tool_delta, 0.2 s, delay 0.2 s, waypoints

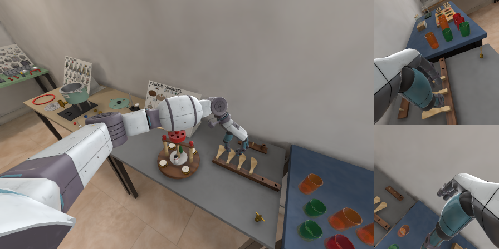R 554 223 297, 0 100 0, 31 0 95, 119, tips 21 -14 152, 30 130 154, 6 130 155. L 231 607 482, 1 99 -12, -95 4 30, 22, tips 21 -37 153, 34 -79 154, 9 -80 154. Base. Head 18 42. Camera 1556, 0 67 74, 100 0 0

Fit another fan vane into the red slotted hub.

R500500501500501500500t500500500 L498454527498500509501t500501500i500500500m500500500 B500500500
